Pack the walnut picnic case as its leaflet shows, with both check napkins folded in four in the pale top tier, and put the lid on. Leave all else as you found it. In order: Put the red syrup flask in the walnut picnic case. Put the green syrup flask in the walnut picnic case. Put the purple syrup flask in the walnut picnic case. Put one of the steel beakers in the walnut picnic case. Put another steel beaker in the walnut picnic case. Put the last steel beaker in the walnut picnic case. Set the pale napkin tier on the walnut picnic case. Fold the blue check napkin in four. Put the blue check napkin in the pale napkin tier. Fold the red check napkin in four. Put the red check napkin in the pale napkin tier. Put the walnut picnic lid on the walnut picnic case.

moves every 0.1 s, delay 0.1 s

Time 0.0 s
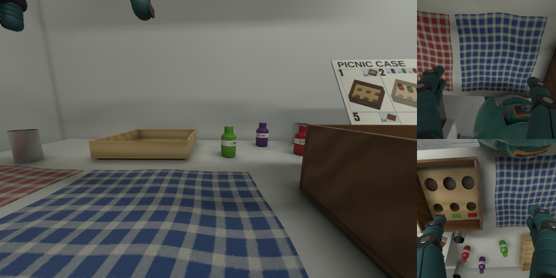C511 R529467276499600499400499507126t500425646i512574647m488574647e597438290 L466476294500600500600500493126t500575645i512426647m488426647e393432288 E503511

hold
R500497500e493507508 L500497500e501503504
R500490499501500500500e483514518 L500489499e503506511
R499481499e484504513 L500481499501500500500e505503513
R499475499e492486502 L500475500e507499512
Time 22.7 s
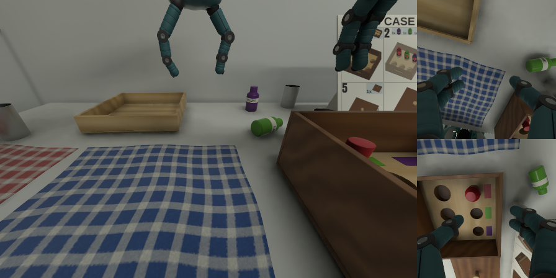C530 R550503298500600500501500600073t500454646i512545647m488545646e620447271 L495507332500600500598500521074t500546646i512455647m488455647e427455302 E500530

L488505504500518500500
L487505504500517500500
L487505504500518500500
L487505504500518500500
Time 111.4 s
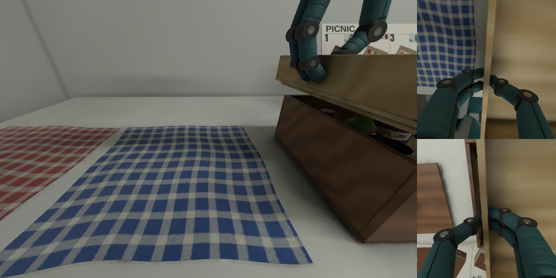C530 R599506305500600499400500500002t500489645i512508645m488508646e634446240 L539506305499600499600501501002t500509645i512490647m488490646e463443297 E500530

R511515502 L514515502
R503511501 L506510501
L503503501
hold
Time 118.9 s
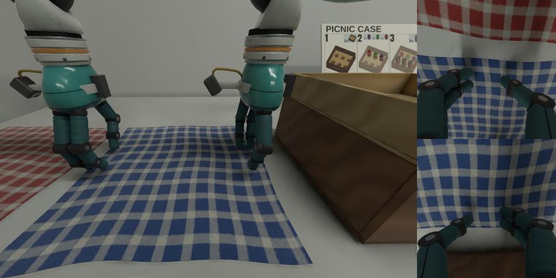C530 R519542310500600500500500600042t500470645i512528647m488529647e592475293 L452542310499600500500500600042t500530645i512471646m488471646e389453283 E500530

R498505500 L502505500
R496502500 L503502500i500500501
hold
Ri500501500 L501502500m500499501
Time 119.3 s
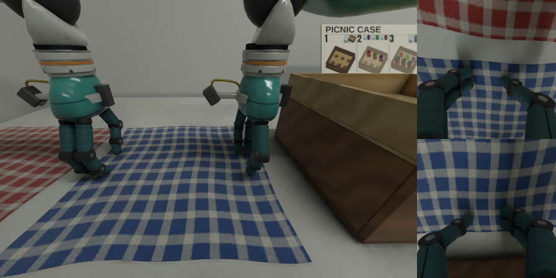C530 R519544310500600501500499600041t500470645i512528646m488528646e591477294 L453544310499600500500500600041t500530645i512471646m488472646e390455284 E500530

hold
Rm500501500 Lt500500501i500499501
hold
R500502500m500502501 L500503500
R500503500 L500503500499500500500
Rt500500501i500501501 Lt500501500i500499501
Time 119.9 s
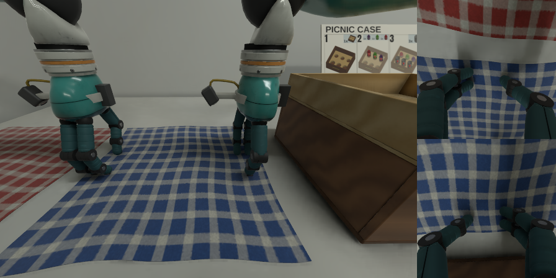C530 R519544310500600501500499600041t500470645i512529646m488528646e591477294 L453544310499600500500500600041t500530646i512472647m488471646e390455285 E500530

R500504500 Lm500499501
Lm500499501
Ri500502501
Rm500502501
Li500498500
Rt500505500i500496500m500497500 Lt500496500i500504500m500504500
R500504500i500495500m500495500 Lt500495500i500505500m500505500
Rt500506500i500495500 Lt500495500i500505500m500506500
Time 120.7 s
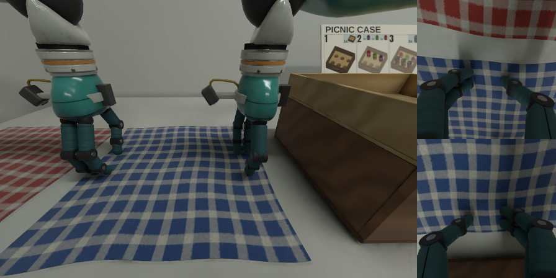C530 R519544310500600501500499600041t500470646i512528647m488528647e591477294 L453544310499600499500501600040t500530646i512472647m488472647e390455285 E500530

R500503501t500506500i500495500m500495500 Lt500495500i500505500m500505500
Rt500506500i500495500m500495500 Lt500495500i500505500m500505500
Rt500506500i500495500m500495500 Lt500495500i500505500m500505500
R500504500t500506499i500495500m500495500 L499504500t500495500i500505500m500505500
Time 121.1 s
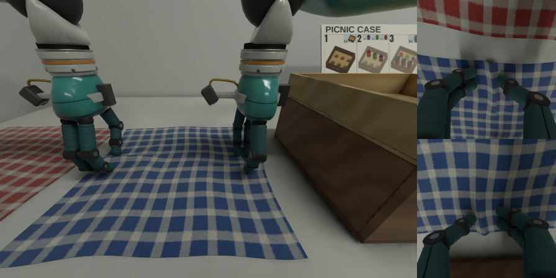C530 R518544310500600500500500600030t500476646i512522647m488522646e591477294 L453544310499600499500501600028t500524645i512478647m488478647e390455285 E500530

Rt500506499i500495500m500496500 Lt500495500i500505500m500505500
Rt500506500i500495500m500496500 Lt500496500i500505500m500505500
Rt500505500i500495500m500496500 Lt500496500i500504500m500504500
Rt500504500i500496500m500496500 Lt500496500i500504500m500504500
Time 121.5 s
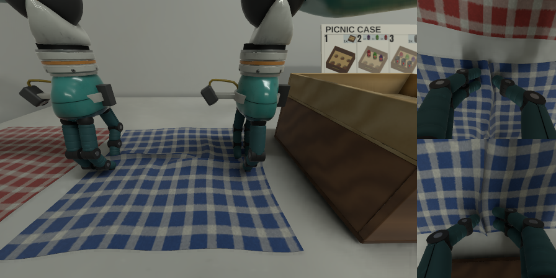C530 R518544310500600500500500600018t500482645i512516646m488517646e591477294 L453544310499600499500501600016t500518645i512484646m488484646e390455285 E500530

R501504501t500505500i500495500m500496500 Lt500496500i500504500m500504500
Rt500505500i500496500m500496500 Lt500497501i500504501m500504501
Rt500505500i500496500m500496500 Lt500497501i500504501m500504501
Rt500505500i500495500m500496500 Lt500496500i500505500m500505500
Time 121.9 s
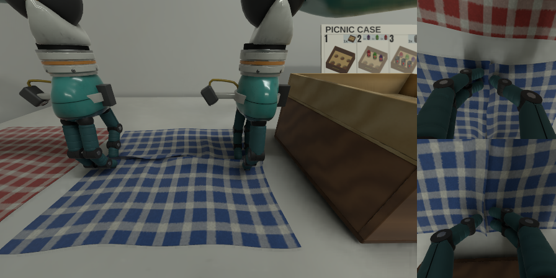C530 R518544310500600500500500600009t500486645i512511646m488512646e591477294 L453544310499600499500501600008t500514645i512489646m488489646e390455285 E500530

Rt500505500m500496500 Lt500494500i500506500m500506500
Rt500505500i500495500m500496500 Lt500500499i500506500m500506500
Rt500506500i500495500m500496501 Lt500502500i500505500m500505500
Rt500506500i500494500m500496501 Li500506500m500506500
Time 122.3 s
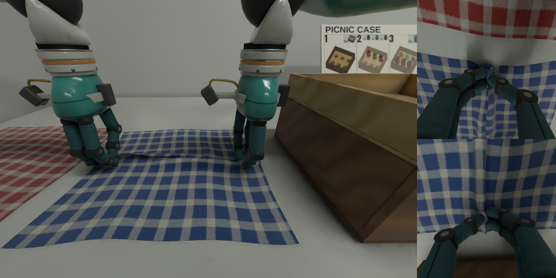C530 R518544310500600500500500600002t500489646i512508647m488508646e591477294 L453544310499600499500501600000t500511646i512494647m488494647e390455285 E500530

Rt500507499i500498499m500495500 Lt500493498i500504498m500504498
R501505501t500502499m500493499 L499503501t500481491i500512493m500511493
R501504501t500514493i500488495m500490495 Lt500471484i500519488m500518488
Rt500524486i500480490m500483490 L500503500t500471482i500521487m500520487
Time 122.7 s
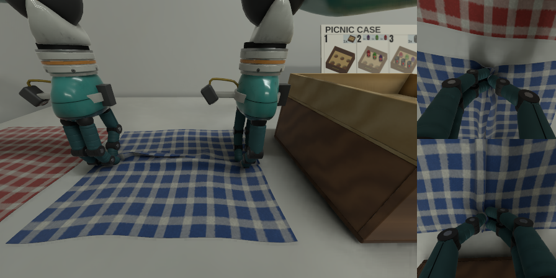C530 R518544310499600500500500600000t500491647i512507647m488505647e591477294 L453544310499600499500501600000t500510645i512497646m488498646e390455285 E500530

Rt500532479i500475486m500477486 L500503500t500473483m500520488
Rt500530480m500478487
R501503500t500529481 L499504500
R501504500
hold
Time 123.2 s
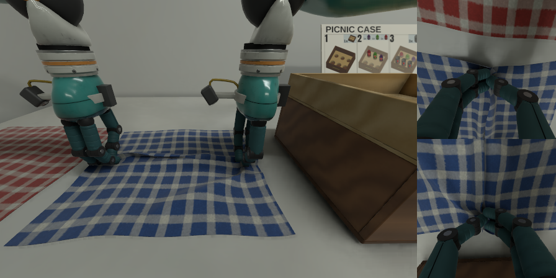C530 R518544310499600500500500600000t500493645i512503646m488502646e591477294 L453545310499600499500501600000t500508644i512498645m488499645e390455285 E500530

R501505500
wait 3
R501491497 L499491497
R501476494 L499475493
R500459492 L500458491500500499500
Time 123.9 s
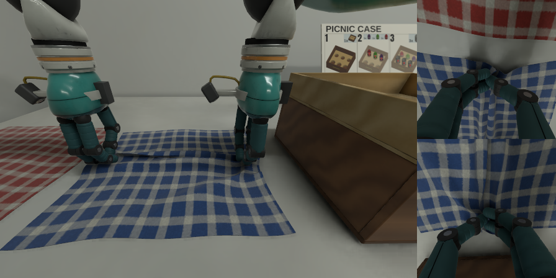C530 R519541308500600500500500600000t500494645i512503646m488502646e592476294 L453542309499600499500501600000t500508644i512498645m488499645e390454284 E500530

R500452489 L500451488
R501449488 L500449488
R500450489499500499500 L500450489500500500500e494474485
R500452490 L500451489
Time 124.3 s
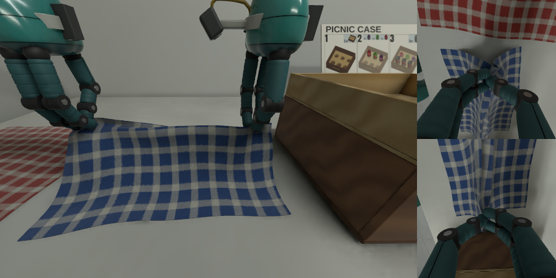C530 R519521304500600501500499600000t500494645i512503646m488502646e593466294 L453521304500600500500500600000t500508644i512498645m488499645e386445278 E500530

R500455490 L500454490
R501466492 L500466492t500474484
R500476495 L500476495
R500489498 L500488498
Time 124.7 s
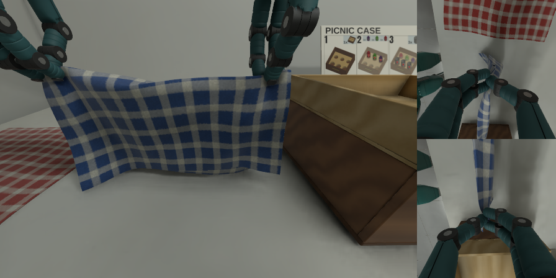C530 R519504300500600500500500600000t500494645i512503646m488502646e593456293 L453504300500600500500500600000t500508644i512498645m488499645e384437272 E500530

R500497500
hold
hold
hold
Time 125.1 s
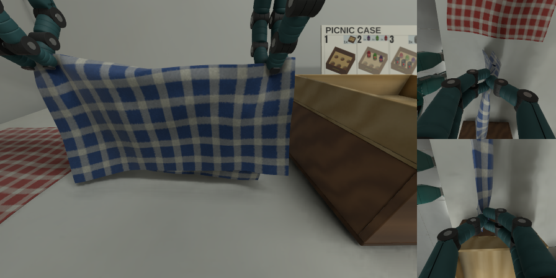C530 R519502300500600500500500600000t500494645i512503646m488502646e592454293 L453502300500600500500500600000t500508644i512498645m488499645e384436271 E500530

hold
L500501500
L500502500
hold
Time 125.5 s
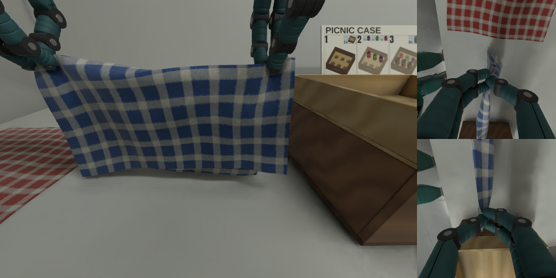C530 R519502300500600500500500600000t500494645i512503646m488502646e592454293 L453502300500600500500500600000t500508644i512498645m488499645e384436271 E500530

hold
L500500500
hold
hold
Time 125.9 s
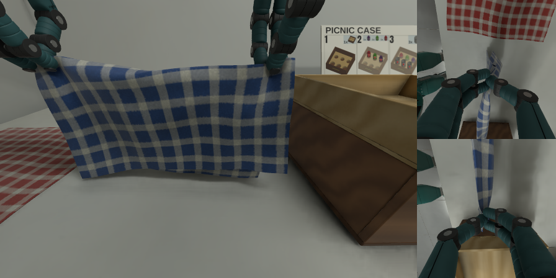C530 R519502300500600500500500600000t500494645i512503646m488502646e592454293 L453502300500600500500500600000t500508644i512498645m488499645e384436272 E500530

R500502501 L500502501
R500511507 L500512507
R500522514 L500522515
R500529524 L500528524
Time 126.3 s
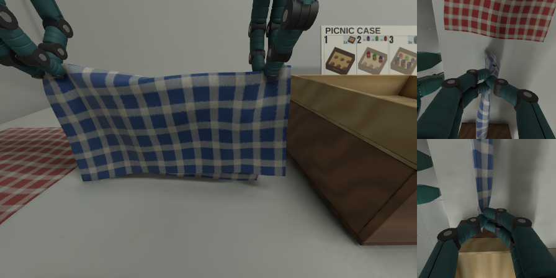C530 R519506302500600500500500600000t500494645i512503646m488502646e592456293 L453506302500600499500501600000t500508644i512498645m488499645e384437273 E500530

R500529531 L499529531e509511515
R500525536e494511504 L499526536
R500521539 L499520540
R499517542 L499517541
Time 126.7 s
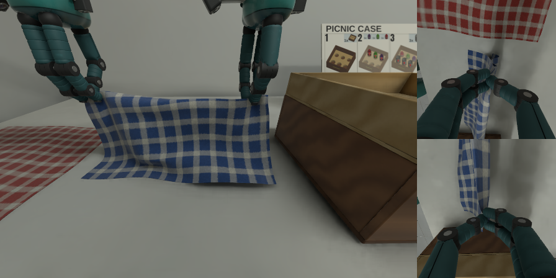C530 R519516316500600499500501600000t500494645i512503646m488502646e591462295 L453516316500600499500501600000t500508644i512498645m488499645e388441279 E500530

R500521541 L499520540
R499521540 L499522539
R500524538 L499524538
R500527536 L499526536
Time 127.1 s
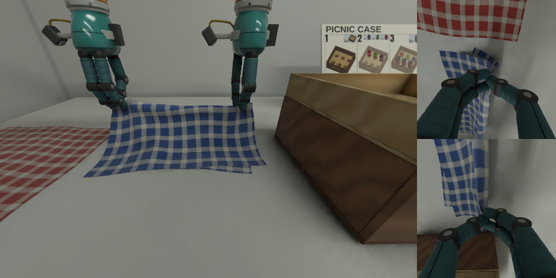C530 R519525333500600499500501600000t500494645i512503646m488502646e585466297 L453525333500600499500501600000t500508644i512498645m488499645e395448287 E500530

R499528535 L500528534
R499529533 L500529533
R500528531 L499528531
R500522525 L499522525
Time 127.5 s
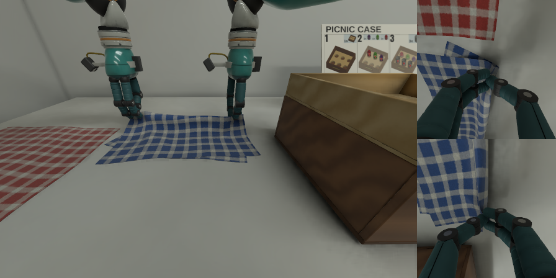C530 R519538348500600499500501600000t500494645i512503646m488502646e576473299 L453537348500600499500501600000t500508644i512498646m488499645e404457294 E500530

R500515517501500499500 L500515517
R500508509 L500508509
hold
hold
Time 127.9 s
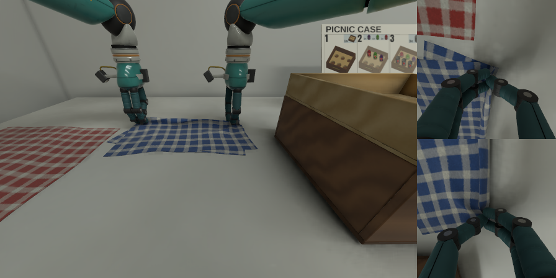C530 R519543355501600499500501600000t500494645i512503646m488502646e569477300 L453543355501600499500501600000t500508644i512498646m488499645e410463297 E500530

hold
R500501500
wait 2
L500499500
hold
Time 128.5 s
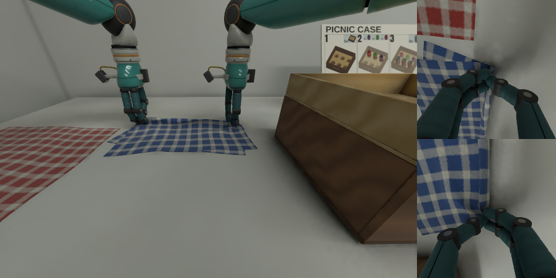C530 R519543355501600500500500600000t500494645i512503646m488502646e569477300 L453543354500600499500501600000t500508644i512498646m488499645e410463297 E500530

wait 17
Lm500519489
L500499500t500483490i500512493m500510493
Lt500503498i500492499m500491499
L500498500t500520502i500477501m500477502
Lt500524502i500474501m500473502
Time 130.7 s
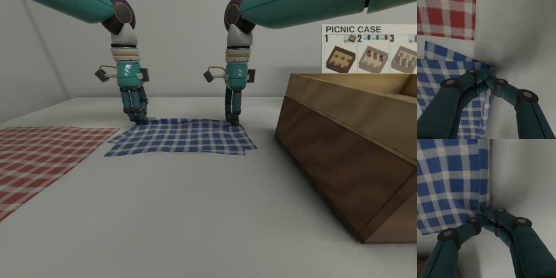C530 R519543355501600500500500600000t500494645i512503646m488502646e569477300 L453543354500600499500501600000t500507643i512496645m488496644e410463297 E500530

L500499500t500519502
L500499500t500508500i500491500m500491500
L500497500t500502500
L500487500
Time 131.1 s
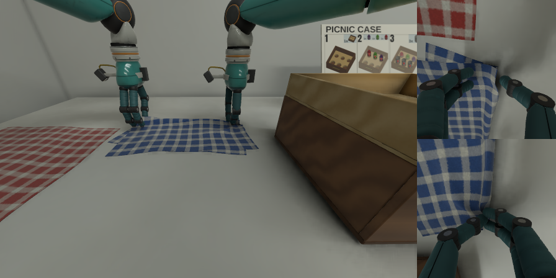C530 R519543355501600499500500600000t500494645i512503646m488502646e569477300 L453542354500600499500501600042t500530645i512471646m488471647e410463297 E500530

L500478500500501500500
L500477496500505500500
L500482492500510500500e493486496
L501490489500514500500
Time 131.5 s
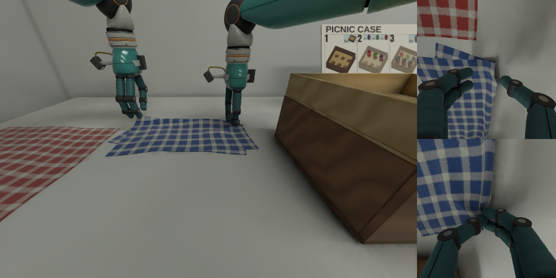C530 R519543355501600500500500600000t500494645i512503646m488502646e569477300 L453534354500600500503500600043t500531645i512471646m488471646e408459296 E500530

L501497488500517500500
L501500488500518500500
L500501488499518500500
L501501488499518500500
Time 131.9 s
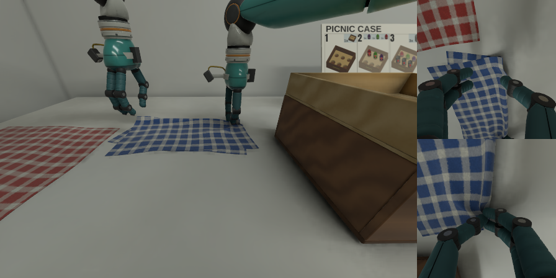C530 R519543355501600500500500600000t500494645i512503646m488502646e569477300 L453532349500600500527500596043t500531645i512471646m488471646e405455294 E500530

L501501487500518500500
L500501487500518500500
L500501487500518500500
L501501488500518500500
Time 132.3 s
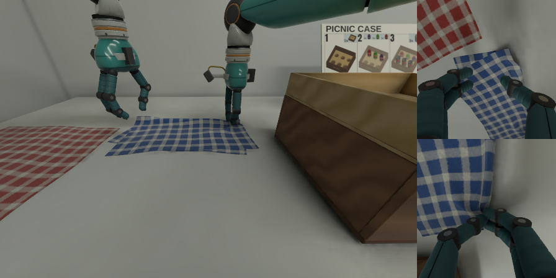C530 R519543355501600500500500600000t500494645i512503646m488502646e569477300 L453532343500600500552500585043t500531645i512471646m488471646e401455292 E500530

L501501488500518500500
L501501487500517500500
L500501487500517500500
L500501487500518500500
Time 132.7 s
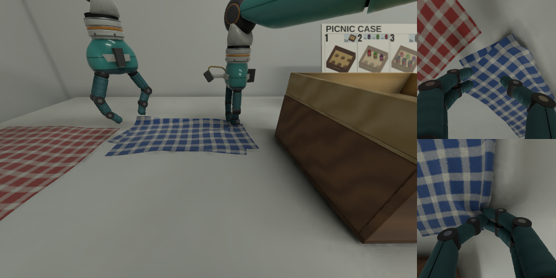C530 R519543355501600499500501600000t500494645i512503646m488502646e569477300 L453532338500600500573500568043t500531645i512471646m488471646e398455290 E500530

L501501488500518500500e496496497
Re501496500 L501501488499518500500
L501500487499518500500
L500500487500518500500
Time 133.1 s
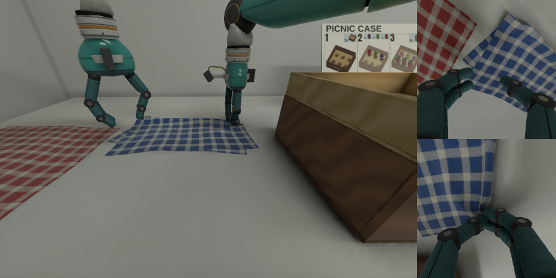C530 R519543355501600500500500600000t500494645i512503646m488502646e569476300 L453533332500600500589500546043t500531645i512471646m488471646e396453289 E500530

L500501488500518500500
L501501488500517500500
L501501487500517500500
L501501487500517500500
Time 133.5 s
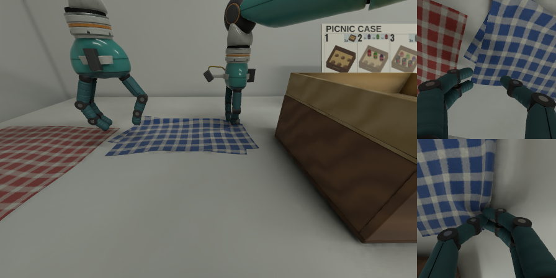C530 R519543355501600500500500600000t500494645i512503646m488502646e569476300 L453533327500600500598500521043t500531645i512471646m488471646e394453287 E500530

L500501489500516500500
L500501492500513500500
L501501494500508500500
L501500497500504500500
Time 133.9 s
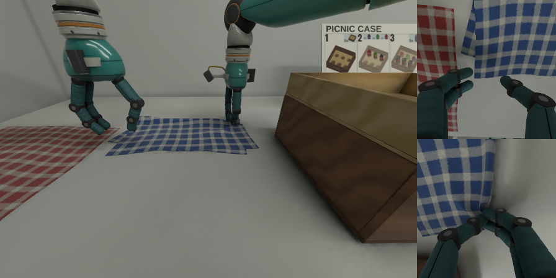C530 R519543355501600500500500600000t500494645i512503646m488502646e569476300 L454533322500600500600500498043t500531645i512471646m488471646e392453285 E500530

L500500499
hold
hold
L501512500499500500500t500496500i500504500m500505500
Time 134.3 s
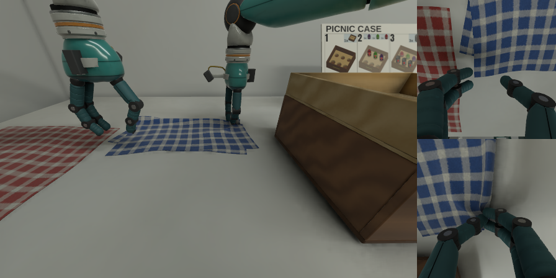C530 R519543355501600500500500600000t500494645i512503646m488502646e569476300 L454533321500600501600500494043t500531645i512471646m488471646e391453285 E500530

L502523500
L502523500t500496500i500504500
L501517500t500497500
L500512500t500489497i500508498m500508498
